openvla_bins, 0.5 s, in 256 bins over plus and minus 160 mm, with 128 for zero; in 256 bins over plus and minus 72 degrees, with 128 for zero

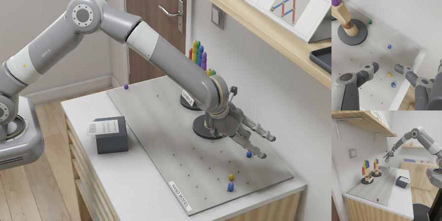R 213 81 1520, 33 46 82, 82 28 -49, 38, tips 0 -32 176, 30 124 158, 0 29 178, -30 118 163. Base. Camera 1127, 0 -81 -59

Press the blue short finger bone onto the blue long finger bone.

123 209 109 128 162 153 62 128 128 128 128 128 128 128 128 128 128 129 126 128 128 128
